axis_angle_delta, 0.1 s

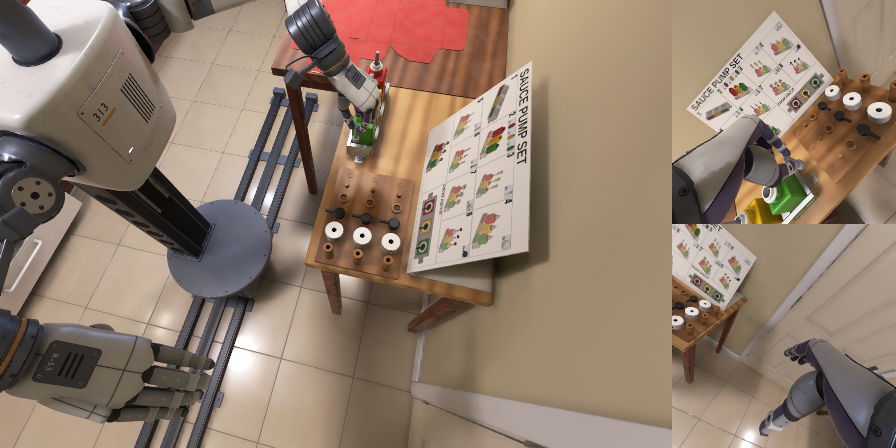R 431 -396 1194, 0 0 -100, 100 0 0, 96, tips 15 -12 123, 21 106 124, 4 106 125, -13 107 122, -28 104 102. L 567 136 1022, 0 -1 -100, -97 26 0, 0, tips 16 -35 124, 16 -57 126, 7 -44 70, -10 -40 62, -21 -40 56. Base. Camera 656 -356 1626, -12 38 -92, 97 23 -3

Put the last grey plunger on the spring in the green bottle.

right position: 0.0 -0.1 0.0; thumb: 0.0 0.0 0.0
left position: 0.4 4.9 2.4; rotation: 0.56 0.81 0.15 0.2; gripper: 0.0; thumb: 0.0 -0.6 -0.1; index: 0.1 0.6 -0.2; middle: 0.0 0.0 -0.1; ring: 0.0 -0.1 -0.2; little: 0.1 0.0 0.0
base: 0.0 0.0 0.0
